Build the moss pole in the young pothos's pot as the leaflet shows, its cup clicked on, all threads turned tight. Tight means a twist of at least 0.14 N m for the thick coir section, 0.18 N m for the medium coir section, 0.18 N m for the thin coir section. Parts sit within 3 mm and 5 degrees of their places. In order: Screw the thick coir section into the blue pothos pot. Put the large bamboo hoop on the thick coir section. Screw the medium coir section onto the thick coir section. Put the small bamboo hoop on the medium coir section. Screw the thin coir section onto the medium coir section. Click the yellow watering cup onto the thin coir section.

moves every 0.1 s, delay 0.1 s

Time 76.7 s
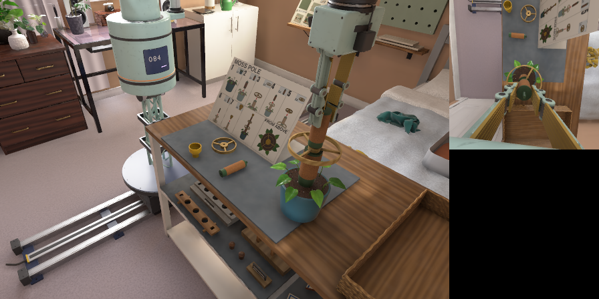C537 R564585405500600500591500541038e496457492

R500500500500541500500
R500500500500540500500
R500500501501540500500
R500500501501540500500
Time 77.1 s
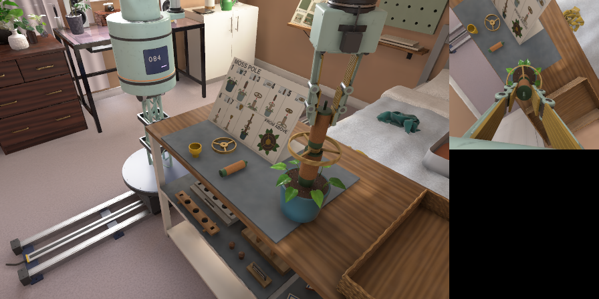C537 R564585405500600500598500482038e496458491

R501500501500541500500
R501500501500541500500
R501500501500540500500
R501500501500540500500
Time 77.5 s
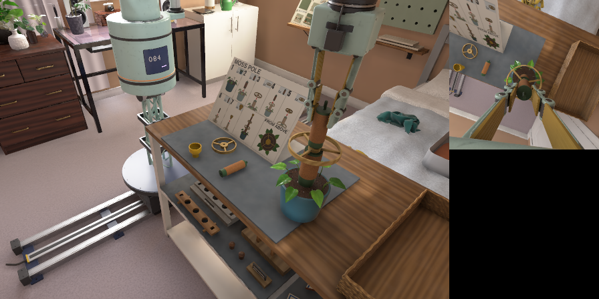C537 R564585405500600500571500429038e496458491

R501500501500540500500
R501500501500540500500
R501500500501540500500
R501500500501540500500
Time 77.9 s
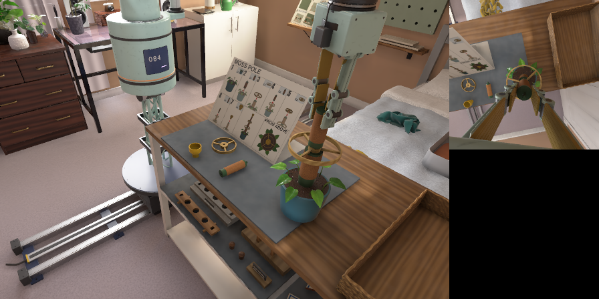C537 R564586405500600500518500402038e497458491

R501500501500541500500
R501500501500541500500
R501500500500541499500
R501500500500539499514
